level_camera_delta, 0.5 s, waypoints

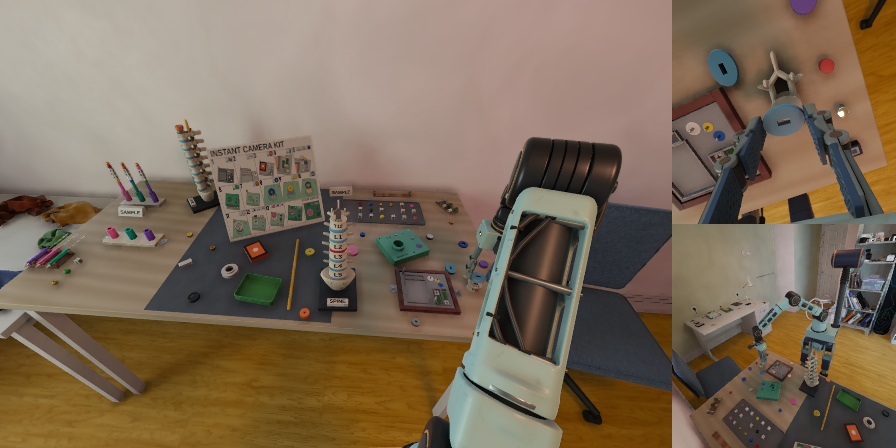R 441 627 528, 0 100 -1, 97 0 -23, 46. Base. Camera 703, 0 63 77, 100 0 0

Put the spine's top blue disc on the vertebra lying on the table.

R504530500500501500492 B501500500
